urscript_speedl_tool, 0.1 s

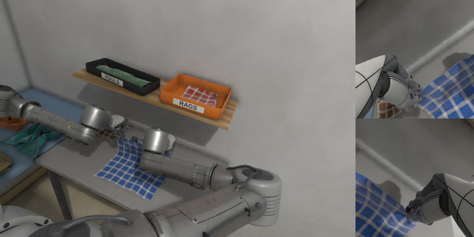R 20 631 629, 5 99 12, 38 -13 92, 0, tips 17 44 135, 26 54 136, 6 51 135, -11 51 131. L -182 632 714, 5 99 12, -38 13 -92, 0, tips 17 -42 135, 26 -52 135, 6 -51 136, -12 -52 131. Base. Camera 752, 7 57 82, 99 -13 0

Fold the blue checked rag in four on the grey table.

speedl(in_tool([0.002, -0.071, -0.013, 0.00, 0.00, 0.00]), a=5) # right
rq_move(255) # right
set_thumb([0.000, 0.000, 0.000]) # right
set_index([0.000, 0.000, 0.000]) # right
set_middle([0.000, 0.000, 0.000]) # right
set_ring([0.000, 0.000, 0.000]) # right
speedl(in_tool([-0.001, 0.080, -0.013, 0.00, 0.00, 0.00]), a=5) # left
rq_move(255) # left
set_thumb([0.000, 0.000, 0.000]) # left
set_index([0.000, 0.000, 0.000]) # left
set_middle([0.000, 0.000, 0.000]) # left
set_ring([0.000, 0.000, 0.000]) # left
set_base([0.000, 0.000, 0.00])
